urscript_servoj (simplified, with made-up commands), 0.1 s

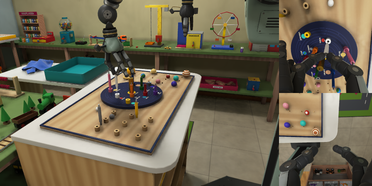R joints 141 67 -134 126 -83 17 -133, 409 -363 251, 0 0 -100, 10 -100 0, 31, tips 0 -25 145, 23 102 129, 0 23 146, -23 102 129. L joints 104 8 -123 67 -70 28 -47, 615 95 149, -8 2 -100, 96 -28 -9, 1, tips 0 10 145, 23 -86 142, 0 -8 146, -23 -78 145. Torso joints 760. Base. Camera 162 891 435, 36 -84 -40, -92 -38 -3
right: servoj([2.4610, 1.1664, -2.3358, 2.2004, -1.4456, 0.2964, -2.3142])
right: rq_move(192)
right: set_thumb([0.000, -0.025, 0.145])
right: set_index([0.023, 0.102, 0.129])
right: set_middle([0.000, 0.023, 0.146])
right: set_ring([-0.023, 0.102, 0.129])
left: servoj([1.8211, 0.1333, -2.1547, 1.1715, -1.2140, 0.4945, -0.8219])
left: rq_move(253)
left: set_thumb([0.000, 0.010, 0.145])
left: set_index([0.023, -0.086, 0.142])
left: set_middle([0.000, -0.008, 0.146])
left: set_ring([-0.023, -0.078, 0.145])
set_torso([0.760])
set_base([0.000, 0.000, 0.0000])

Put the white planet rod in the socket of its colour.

right: rq_move(193)
right: set_thumb([0.000, -0.025, 0.144])
left: servoj([1.7974, 0.1271, -2.1615, 1.1719, -1.1953, 0.4623, -0.8148])
left: rq_move(255)
left: set_thumb([0.000, 0.004, 0.142])
left: set_middle([0.000, 0.001, 0.142])
set_base([0.000, 0.000, -0.0003])
